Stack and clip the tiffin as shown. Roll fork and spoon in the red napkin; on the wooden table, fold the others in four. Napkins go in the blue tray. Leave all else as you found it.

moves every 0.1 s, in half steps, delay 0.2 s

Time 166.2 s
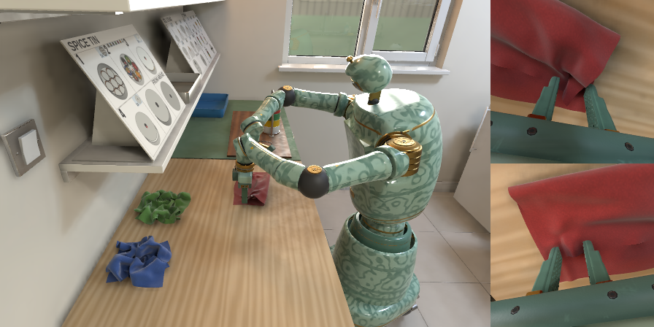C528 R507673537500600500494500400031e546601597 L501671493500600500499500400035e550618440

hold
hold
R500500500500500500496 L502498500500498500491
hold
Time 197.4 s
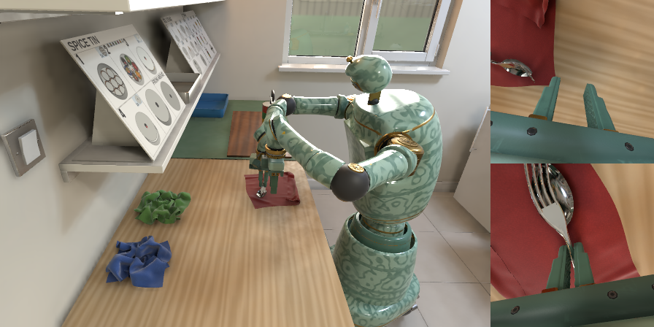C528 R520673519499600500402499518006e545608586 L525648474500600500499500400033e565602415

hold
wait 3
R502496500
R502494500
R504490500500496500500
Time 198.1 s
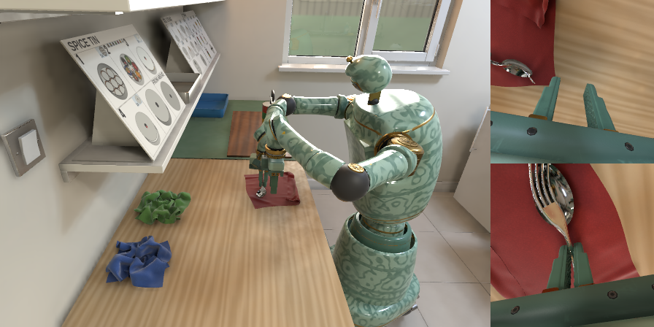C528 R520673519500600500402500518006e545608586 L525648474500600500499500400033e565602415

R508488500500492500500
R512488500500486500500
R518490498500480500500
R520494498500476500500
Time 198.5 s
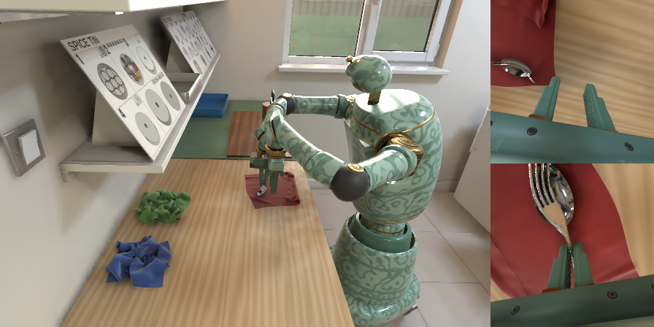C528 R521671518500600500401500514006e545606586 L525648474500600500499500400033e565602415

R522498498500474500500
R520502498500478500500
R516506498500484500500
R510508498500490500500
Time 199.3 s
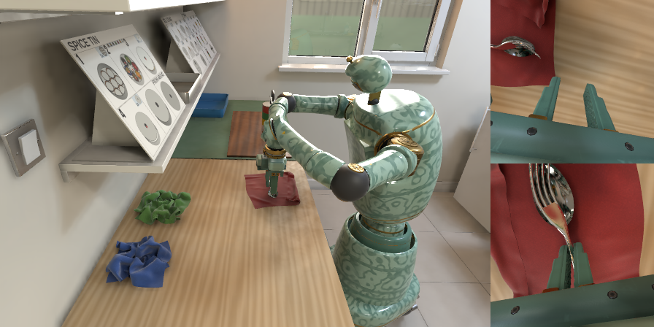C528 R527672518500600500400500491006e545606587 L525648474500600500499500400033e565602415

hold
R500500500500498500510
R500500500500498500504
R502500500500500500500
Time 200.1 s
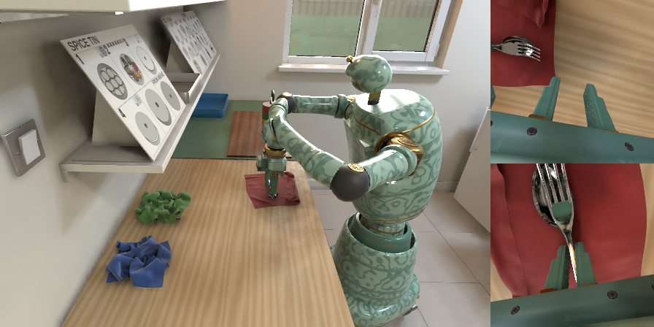C528 R527673518500600500400500490010e545606587 L525648474500600500499500400033e565602415

hold
R502498500500500500510
hold
hold
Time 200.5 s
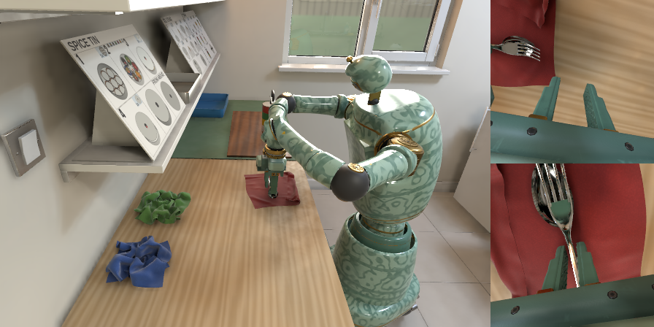C528 R527673518500600500400500490020e545606587 L525648474500600500499500400033e565602415

hold
R500488500
R500476500
R500464500500496500500 L500498502
R500456502500492500504 L500500502500498500500
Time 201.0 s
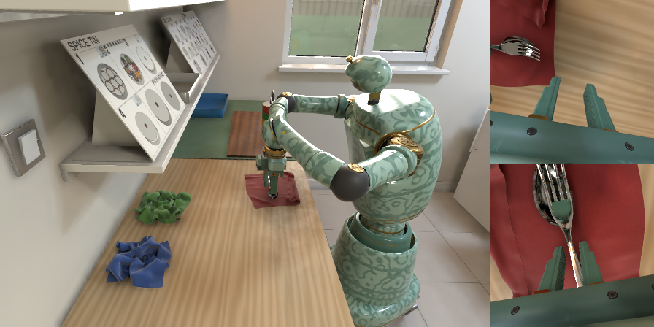C528 R527669518500600500401500490020e545605587 L525648474500600500499500400033e565602415

R494456506500486500500 L498502504
R490462510500480500500 L494504504500498500500
R486474514500472500500 L492506506500496500500
R484486516500466500503 L492508508500496500500
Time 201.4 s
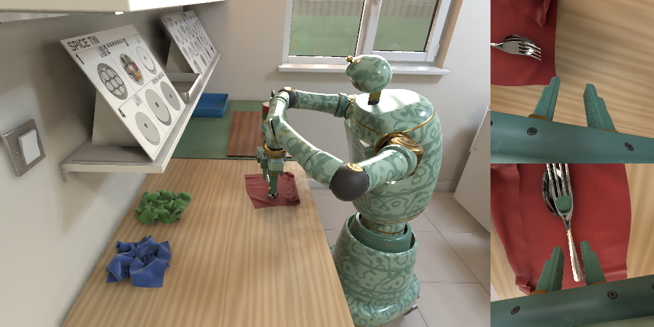C528 R525661519500600500402500478024e546599588 L524648475500600500501500400033e565603416

R482492518500464500500 L490508508500496500500
R480494518500464500500 L490508508500496500503
R480494518500464500500 L490508508500494500500
R482494516500464500504 L490508508
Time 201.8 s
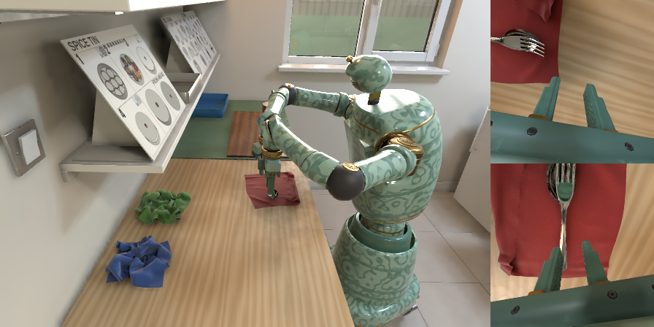C528 R521660523500600500410500456027e546597590 L522650476500600500504500400037e563604418

R482494516500464500500 L490508508500496502500
R480492516500464500500 L490508508500496502500
R480492516500464502500 L490508508500494500500
R482496516502464502503 L490508508500494500500
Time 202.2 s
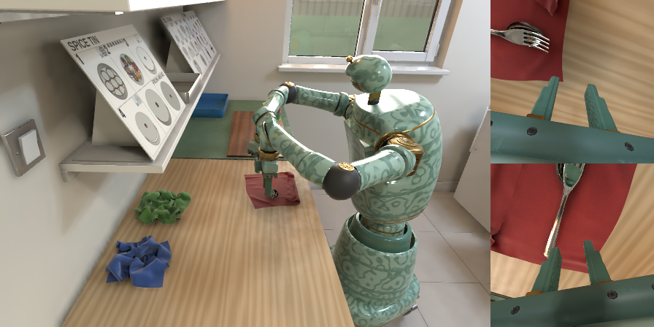C528 R517659526500600500425500434031e546595592 L520652478500600500507500400036e561604420

R482498516502464500500 L490510510500496500500
R482500514500464500500 L490512512500496500500
R482502514500464500500 L488512514502494500500
R482506512500464500500 L488512518502492502500
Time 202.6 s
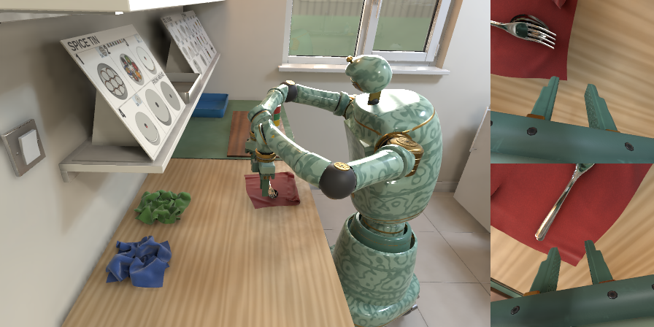C528 R513658529500600500446500416034e547594593 L518655480501600500511500401036e559606422

R484506510500464500500 L486514518500492502500
R484508510500464500500 L486516518500492500500
R482508512500464502500 L488514518500494500500
R482508510500464502500 L488514516500494500500
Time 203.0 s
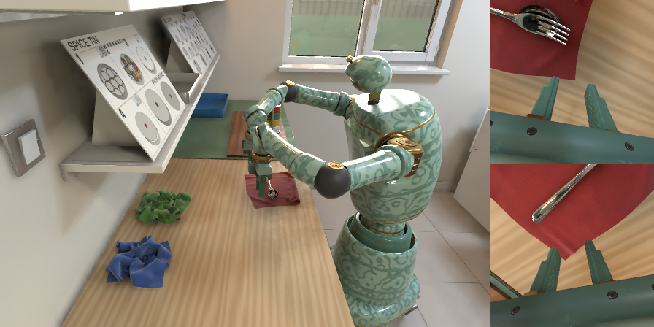C528 R509660532500600500470500405034e547595593 L514658484500600500516500401036e557607426

R486506510500468500500 L488512516500494500500
R488506508502472500500 L490512514500494500500
R492504506500480500500 L494508510500496502500
R496502502500488500500 L496504506
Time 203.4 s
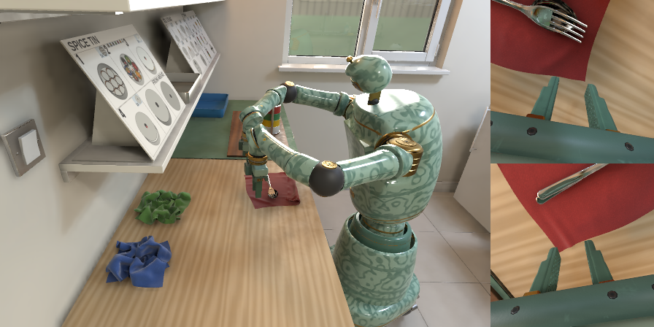C528 R505662534500600500494500400034e546596593 L512661487501600500521500402036e554609429

L500500504500498500500
hold
hold
R500502500500498500500 L500502500
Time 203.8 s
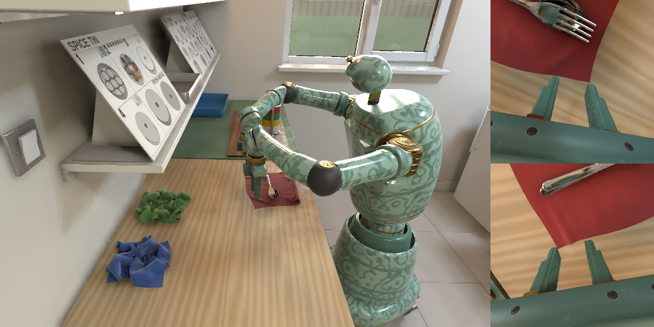C528 R505662534500600500499500400034e546596593 L511662488501600500522500402036e554609430

R500506500 L500506500
R500514500500498500500 L502514500
R500520500500498502500 L502518500
R500526500500496502500 L500524498
R500528500500496500500 L500528498
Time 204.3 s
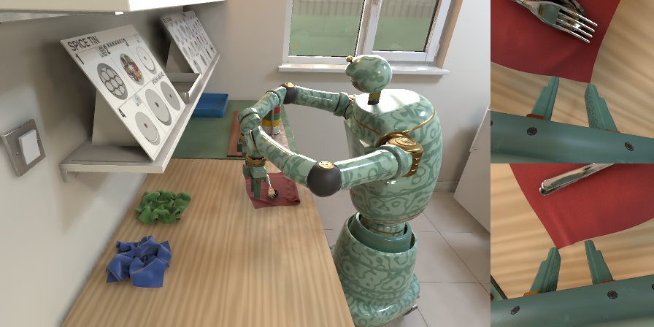C528 R504665534500600500501500400034e546598592 L511664488501600500522500402036e554611430

R498526500500496500500 L502526500
R498522500500496500500 L502522500
R500516500 L502516500
R502510498500498500500 L500510500
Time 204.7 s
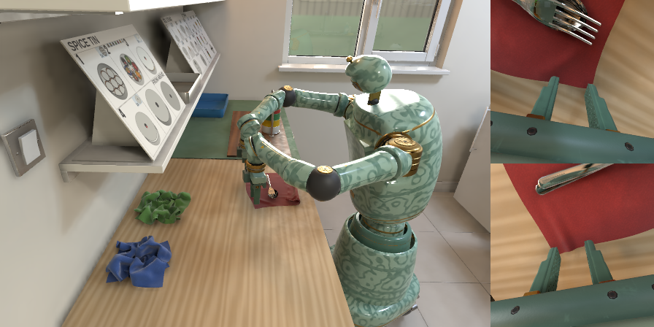C528 R504671534500600500504500400034e545601592 L511670488501600500522500402036e554614430

hold
R500500500
L502498500
hold
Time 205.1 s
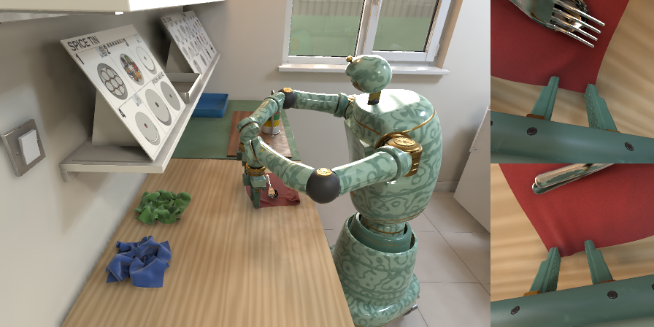C528 R504673534500600500505500400034e545602592 L511672488501600500522500402036e554615430

hold
R502500500 L502500500
R502502500 L502504500
R502504500 L500506500
R500506500 L500506500
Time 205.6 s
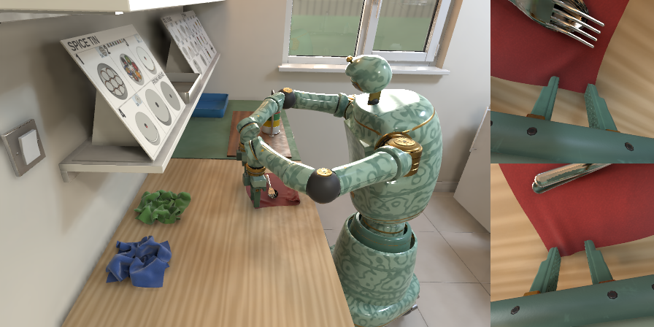C528 R504673534500600500505500400034e545602592 L511672488501600500522500402036e554615430

R500506500 L502506500
R500506500
hold
hold
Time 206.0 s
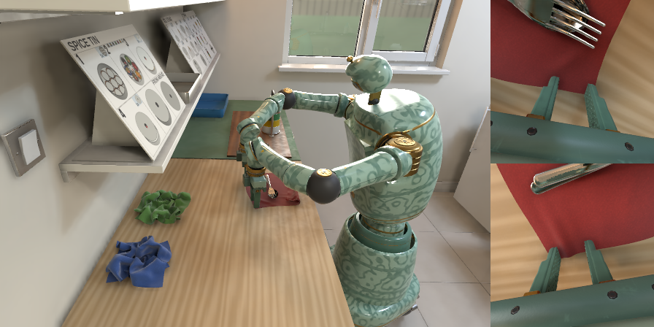C528 R504674534500600500505500400034e545603591 L511672488500600500522500402036e554615430

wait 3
R500504500500500500497 L500504500502500500496
hold
R500504498500500500497 L500504502500500500496
L500506504
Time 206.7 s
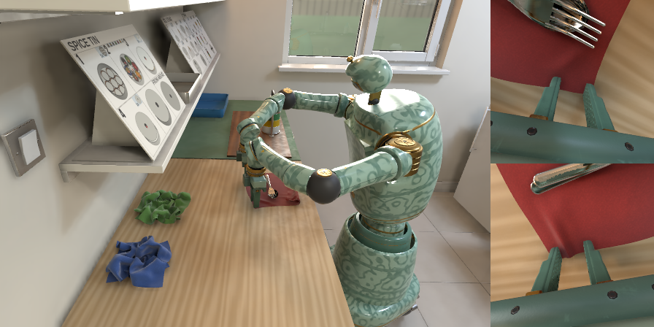C528 R504674534500600500505500400031e545603591 L511672488500600500522500402032e554615430

R502504498500500500495 L500504504500500500495
R502506496 L500504504502500500500
R502506496500500500496 L500506504502500500496
hold
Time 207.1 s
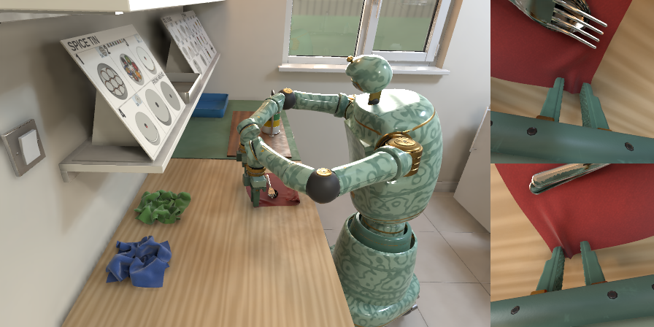C528 R504674533500600500505500400020e545603591 L511672488500600500522500402020e554615431

R500504498500500500496 L500504504500500500496
R500506496
R500506496500500500495 L500506504502500500495
R502504496 L500506504
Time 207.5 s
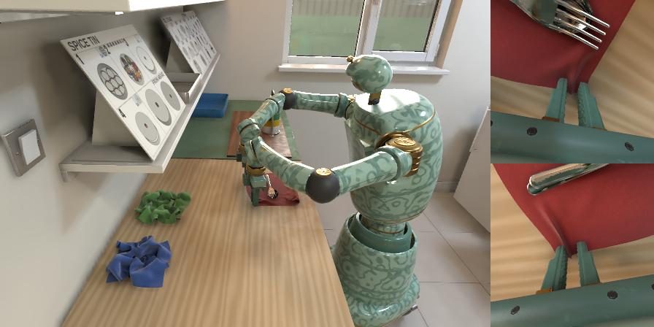C528 R504674533499600500504500400011e545603590 L511672489500600500522500402011e553615431

R502506496500500500497 L500506504500500500497
L500504504
R500506496500500500495 L500504504500500500495
L500506504
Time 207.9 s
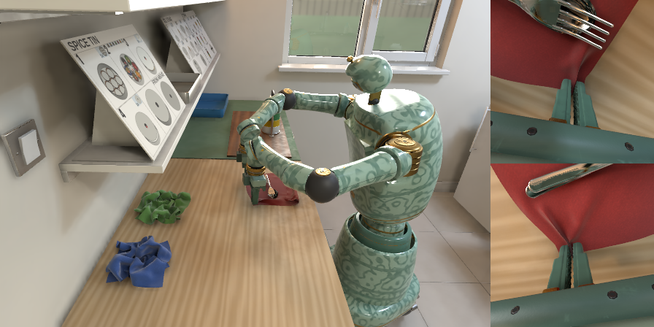C528 R504674532499600500504500400005e545603590 L511672489500600500522500402006e553615432

R502506496
R502504496 L500506502
hold
R500506498
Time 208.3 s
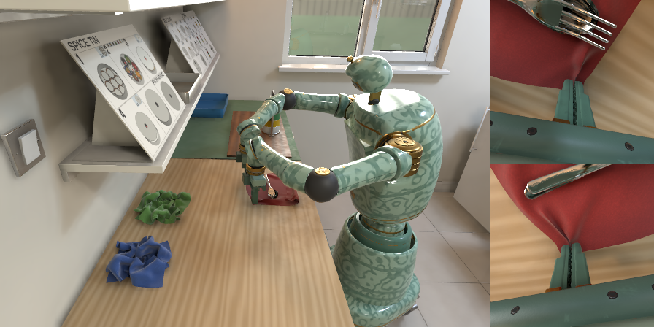C528 R504674531499600501504501400002e545603589 L511672490500600500522500402002e553615432

L502504502
hold
hold
L500504500
hold
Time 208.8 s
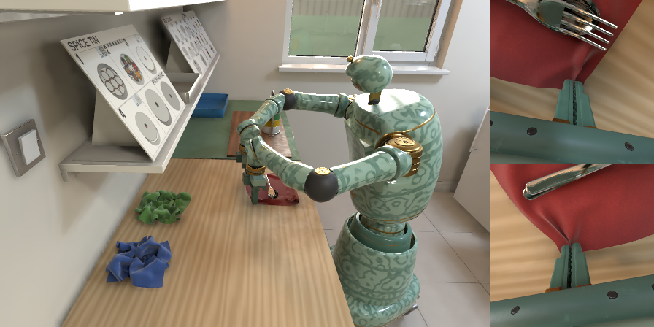C528 R504674531499600500504501400002e545603589 L511672490500600500522500402002e553615432

hold
R502504500 L500502500
R504500500 L502500500
R506494502498498502500 L504496500500500502500
R508488502 L506490500500500504500
R508482502500500504500 L506484500502500504500
R510480502500500506500 L506482498502500506500
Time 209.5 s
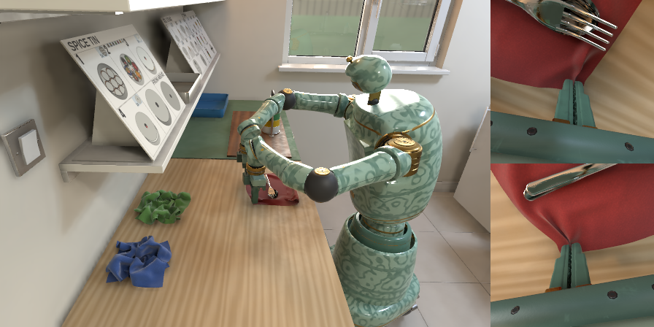C528 R505673532498600500505500400002e545602591 L511672490498600500522500402002e553615431

R510480502500500508500 L508482498500502506500
R512482502500498508500 L510484500500502508500
R514484502500498508500 L512484500500502508500
R516484502500500508500 L512486500500502508500
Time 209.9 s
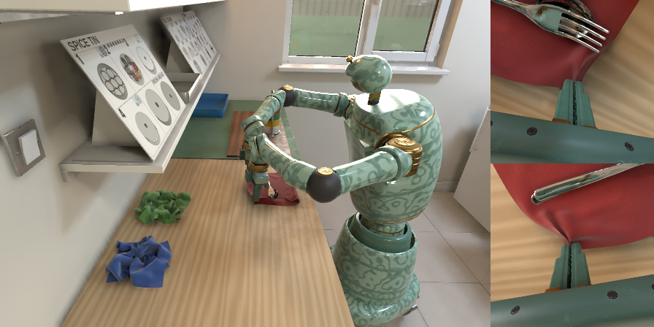C528 R507669532493600500505500400002e546598594 L512668490494600501521502402002e555613429

R516484502500500508500 L512488502500502510500
R518486502500498510500 L512488502500502510500
R516486500500498510500 L514486500500502510500
R516486500500500510500 L514486500500502510500
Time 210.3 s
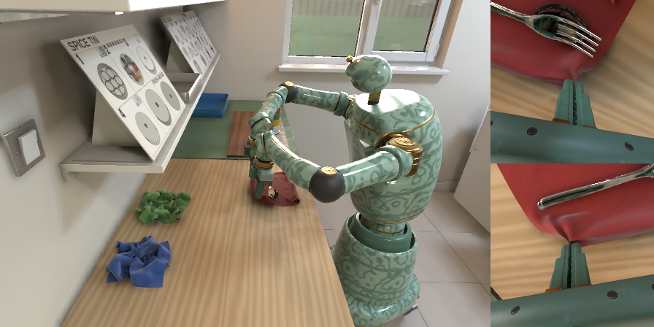C528 R510666532486599499506500400002e547595597 L515666490487599501519503402002e556612426

R516488502500500510500 L514490500500502510500
R520492502500498510500 L514492502498502510500
R520494502502498510500 L514492502498504510500
R520496502502500512500 L516494502500504512500
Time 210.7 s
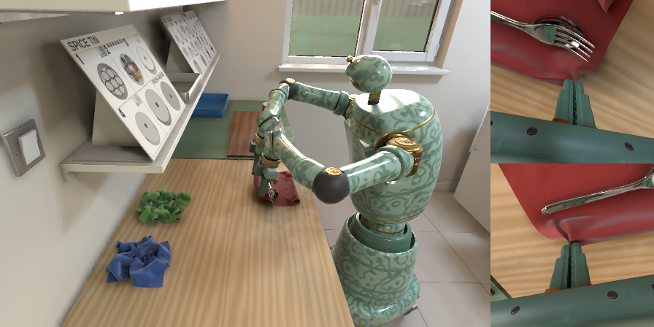C528 R513663532480598499507500400002e548593600 L517663490480598501518505402002e558611424

R520498502500500512500 L516496500500504512500
R520500502500498512500 L516496500500502512500
R520500502500498512500 L516496502498502512500
R520500500500500512500 L516496502498504512500
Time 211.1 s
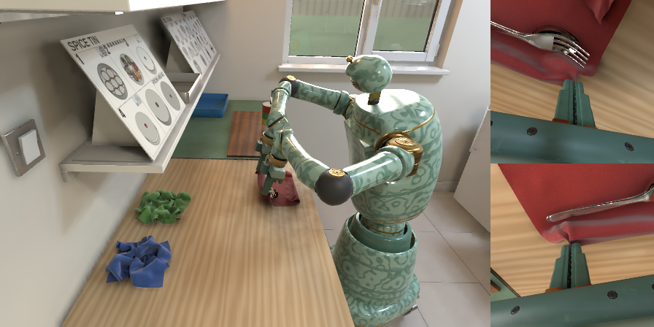C528 R517663533470596499508502400002e548590601 L521662490471596501515505401002e559611422

R520502502502500512500 L516498502498504512500
R520506502502498512500 L516500500500502512500
R518508502500498512500 L514500500500502510500
R518508502500500510500 L514502502500502510500
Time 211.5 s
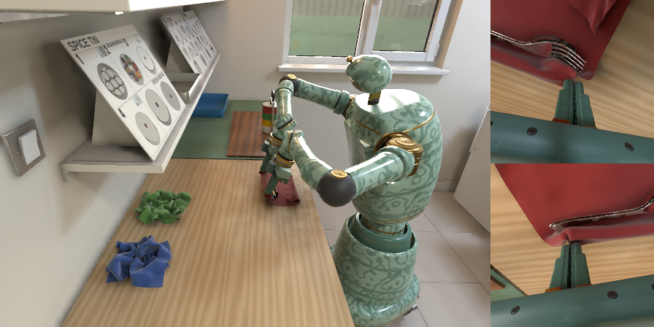C528 R521663533463593500508503400002e549589602 L523662491463593500512505401002e560611420

R516510502502500510500 L514502502500502512500
R516512502502498510500 L514502502500502512500
R516510500500498510500 L512502500498500510500
R514508502500500510500 L510502500498500508500
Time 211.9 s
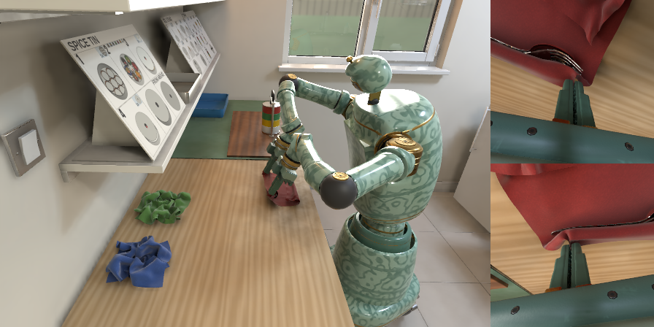C528 R524665533456590500509504400002e549589601 L526662491455590501511507401002e561612419

R510504502 L508500502
R506502500502500504500 L506500500500500504500
hold
R502500500
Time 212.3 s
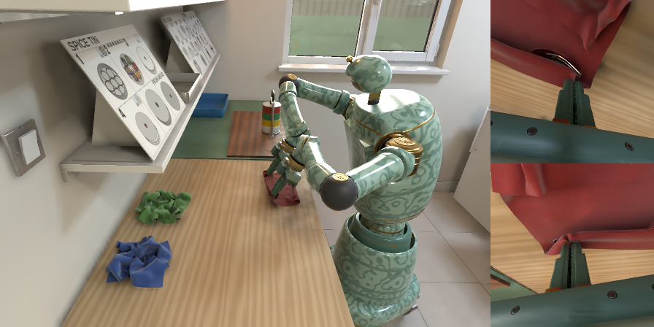C528 R527667533451587500509504400002e549588599 L528663491451587501510506401002e561612419

hold
hold
hold
R502500500 L502500500
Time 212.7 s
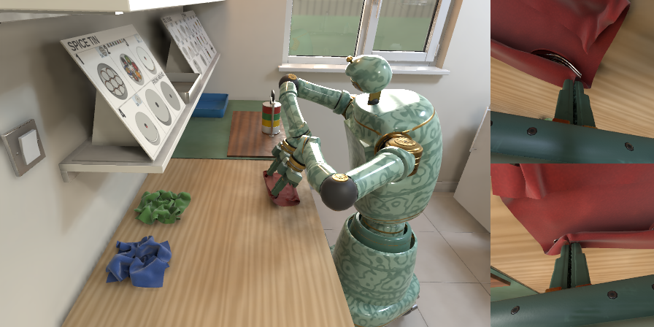C528 R527667533450587500509505401002e549588599 L528663491450587500510506401002e561612419

R504500500500500502500 L504500500
R506502502 L506502500500502502500
R506502502500500504500 L508502500500502504500
R508504500500500504500 L510502500500500504500
R510504500500500504500 L510502498500500504500
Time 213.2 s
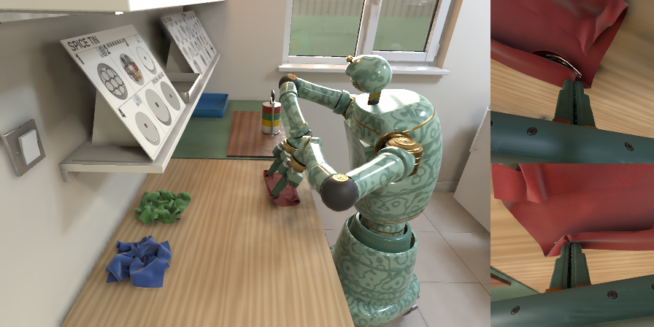C528 R528668534449586500508505400002e549588598 L529663491449586501509507401002e562613419

R510504500500500504500 L510504500500500504500
R508504502500500504500 L508504500500500504500
R506502502 L506502500
R504500500500500502500 L504500498500500502500
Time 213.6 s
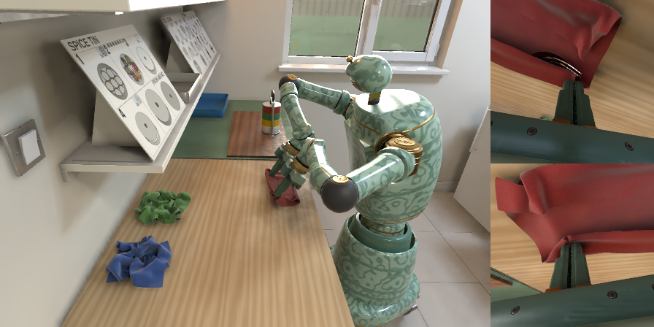C528 R530669534447584500509505400002e548589597 L531664491447585501509507401002e562614419

hold
hold
L502500500
hold
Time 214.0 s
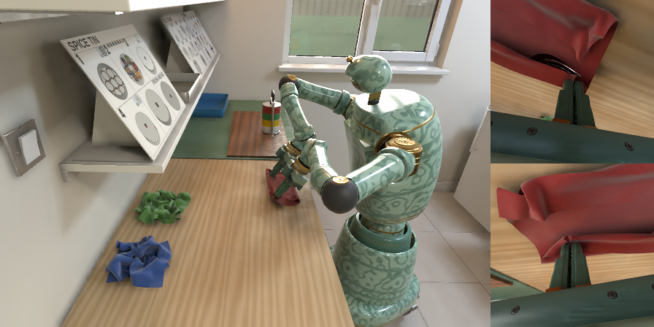C528 R530669533446584500509505400002e548589597 L531664491446584501509507401002e562614418

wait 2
R502500502500500500510 L500498500500500500510
R502500502500500500504 L500498500500500500505
R500500502500500500507
L502500498500500500505
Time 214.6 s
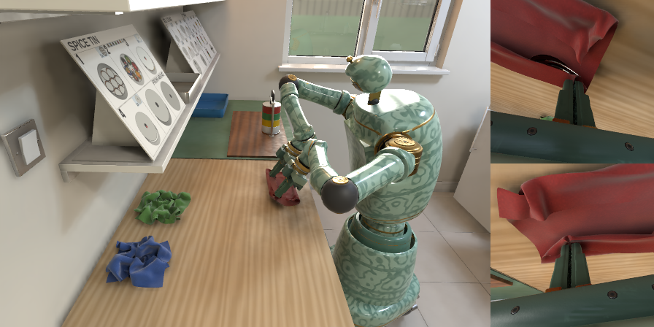C528 R530669534446584500508505400012e548589597 L531664491446584501509507401012e562614418

R502498502500500500506 L502500496500500500511
R502498504
R502498504500500500507 L500498496500500500506
R502500504 L500498496
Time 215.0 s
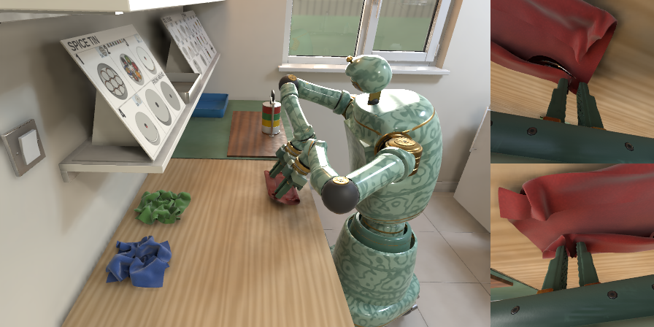C528 R530669534446584499508505400014e548589598 L531664490446584501509507401014e562614418

R502498504500500500506 L502498496500500500507
R502498506 L504498496
R502498506500500498506 L502498494500500498505
R502498506 L504498494
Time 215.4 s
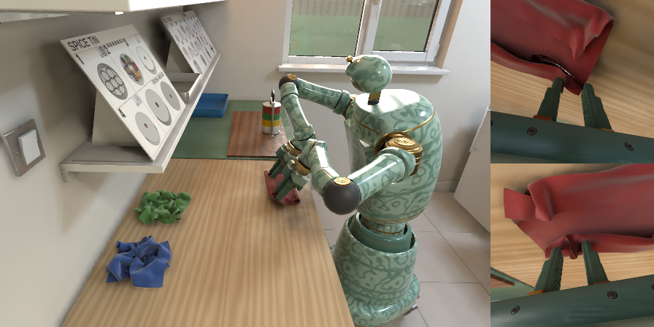C528 R530669535446584499509505400027e549588599 L531664490446584501509507401027e563614417

R504496506500500496500 L504496496500500496500
R510492506500502492500 L508492498498500492500
R514488504500502486500 L510490498498502488500
R516486504500502484500 L514488498498502484500
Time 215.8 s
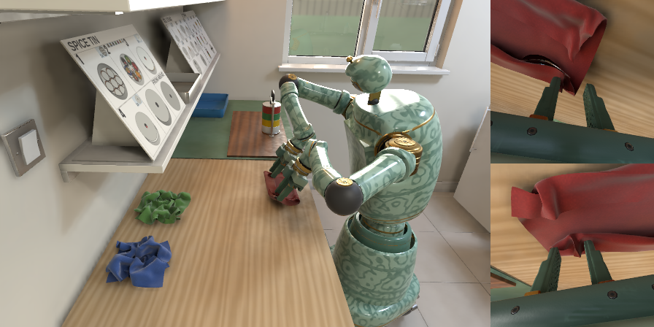C528 R531668536448586500509505400033e549588601 L532664488449586501509507401032e564613416

R518484504498502482500 L516488498500502482500
R520484502498502482500 L516486500500504482500
R520484502498502482500 L516486500498504482500
R522486502498504480500 L516488502498504480500
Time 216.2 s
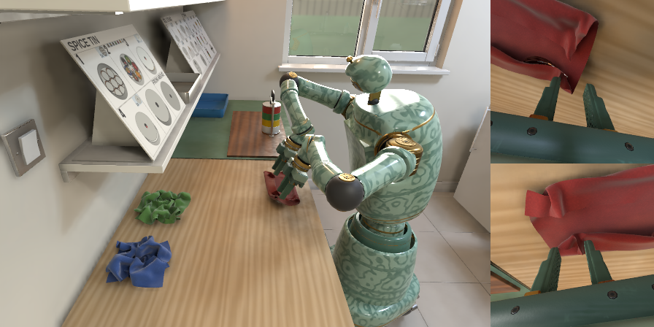C528 R535665537460592500507503400033e550587604 L535661488460592501508505400032e564609416

R524488502500504478500 L514490504498504478500
R524490502500504478500 L514492504500506478500
R524490500498504478500 L514494504500506478500
R526492502498504476500 L514494504498506478500
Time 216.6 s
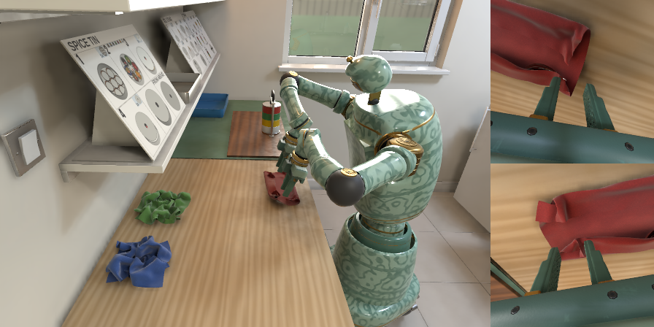C528 R539663537472596500505501400033e550587607 L538659488473596501506502400032e563606417

R524492502500504476500 L514492506498506478500
R524492502500504478500 L514494504498504478500
R524490500500504480500 L512494504500504478500
R518492500500504482500 L510494504500504482500
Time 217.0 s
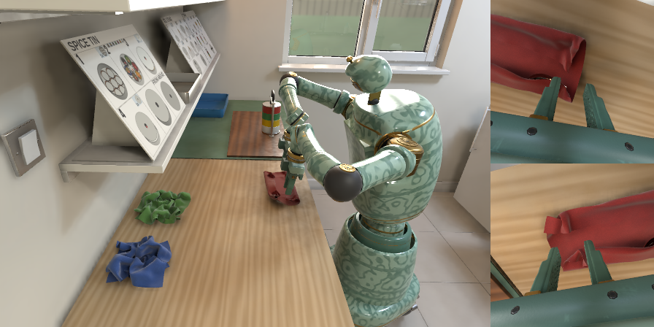C528 R543661538489599500502500400033e550589608 L541658489489599501502501400032e562604419

R512494500500502488500 L508496502500504488500
R508496500498502494500 L506498500
hold
hold
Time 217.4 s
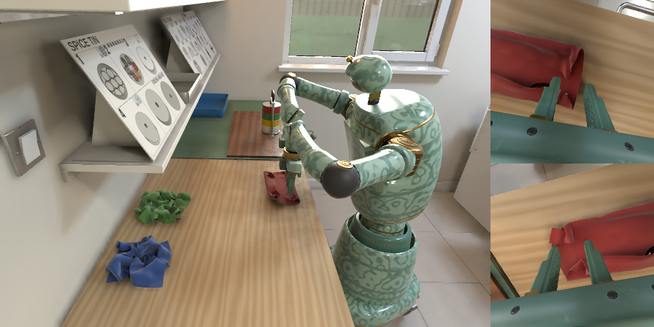C528 R547660538500600500500500400033e550590609 L542657490500600501499501400032e561603420

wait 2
R500502500 L500502502
R500506502 L500506502
R500512502 L502512502
R500516502 L502516502498500500500
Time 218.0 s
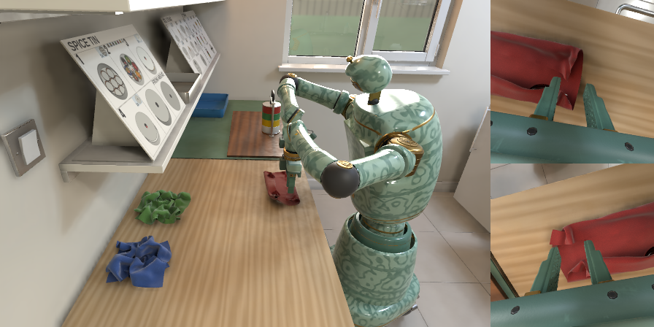C528 R547660538500600499500499400033e550590609 L542658490500600501499501400032e561604420

R498520502 L500522504
R498522504 L500524506
R498524504 L500526506
R498524504500500500497 L502526504
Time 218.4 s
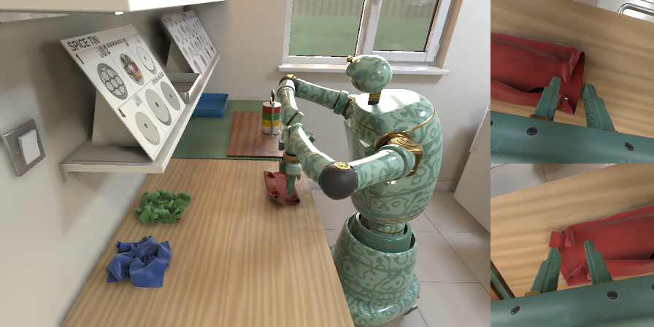C528 R546664538500600499500499400033e550593609 L542662491501600500499500400032e560606421

R496524504 L502526504
R496522504 L500526506500500502497
R498520502 L500524506
R500518502 L500518504
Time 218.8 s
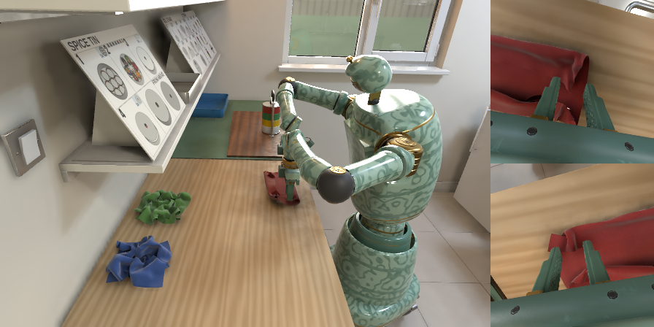C528 R546670539501600499500499400030e549596610 L542668492500600500499500400029e559610422

R500512502 L502512502
R500508502 L502508502
hold
L500500500
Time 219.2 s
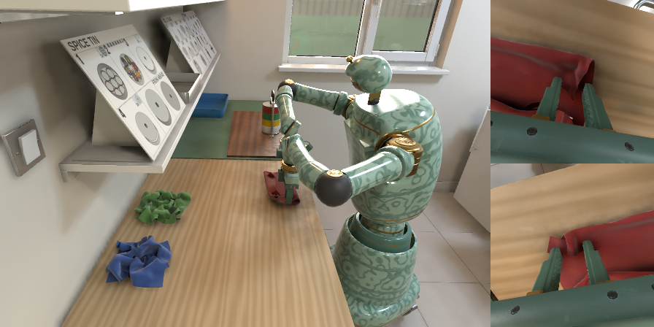C528 R545673540500600499500499400030e549598610 L542671492500600500499500400029e559612423

hold
hold
R500500500500500500494 L500498500500500500495
hold
hold
